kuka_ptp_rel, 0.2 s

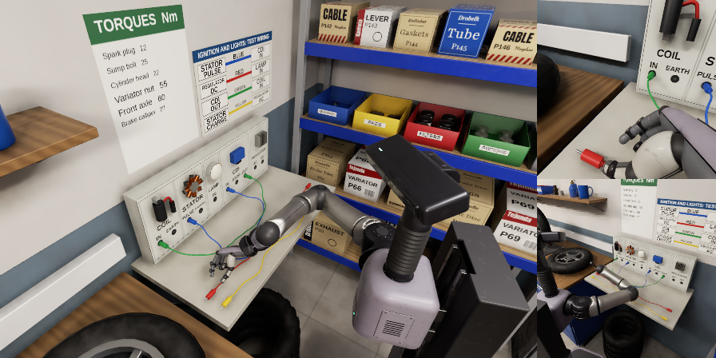R joints 85 50 101 121 -131 -62 111, 525 -1 47, 20 64 -74, 95 -30 0, 14, tips 13 21 105, 13 59 106, 6 36 62, -8 34 55. Torso joints 656. Base. Camera 234 553 810, 20 -80 -56, -97 -25 1

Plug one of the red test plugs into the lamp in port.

PTP_REL {A1 -0.12, A2 -0.61, A3 -0.17, A4 -0.38, A5 -0.43, A6 -0.04, A7 0.28}
GRIP(14.2)
